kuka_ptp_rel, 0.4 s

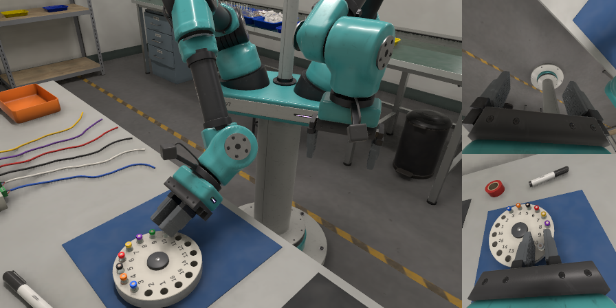R joints -17 68 87 -117 57 -43, 827 -17 52, 77 -41 -50, -47 -88 0, 19. L joints -6 37 96 -26 52 23, 654 257 162, 0 0 -100, 0 -100 0, 94. Camera 1232 265 500, -79 -30 -53, -36 93 0

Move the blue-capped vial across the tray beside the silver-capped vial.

R: PTP_REL {A1 0.19, A2 -0.48, A3 -5.44, A4 4.96, A5 -7.95, A6 -10.08}
R: GRIP(14.0)
